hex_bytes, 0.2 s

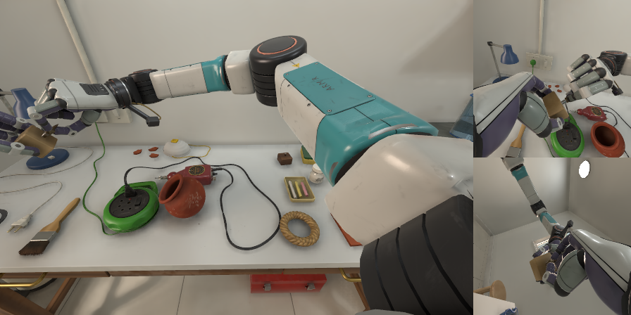R -362 164 318, -74 55 -39, -11 -68 -73, 0, tips 19 36 104, 19 56 104, 7 32 71, -7 28 65, -16 31 57. L -382 179 307, 64 70 33, 44 2 -90, 39, tips 14 -18 122, 21 -73 123, 4 -72 123, -12 -65 119, -28 -67 108. Camera 1203, 0 57 82, 100 0 0

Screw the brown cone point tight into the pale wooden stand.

7FA7EF7F97FF7E7C81FFE8008008008008008008008008008008008008008008008048018047FF800801BDC8158017FF800800800800800800800800800800800800
